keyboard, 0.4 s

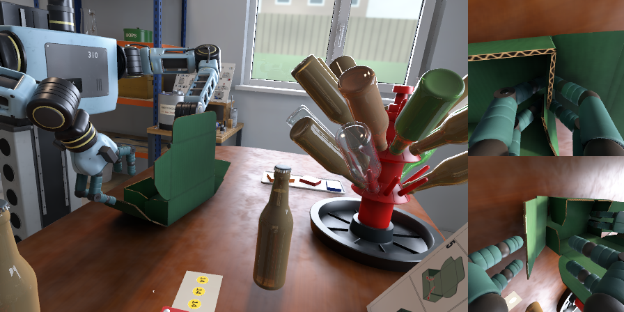R -231 269 619, 25 83 50, 32 -56 76, 53, tips 19 -35 118, 19 34 117, -19 35 117, -19 -40 120. L -98 367 879, 9 100 -4, 53 -1 85, 0, tips 20 8 130, 19 -6 130, -19 -7 130, -19 9 130. Base. Camera 1136, 2 29 96, 100 -7 0

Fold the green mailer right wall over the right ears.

R> a28 f44 s59 k3 j1 x1 ring 0 1 -1
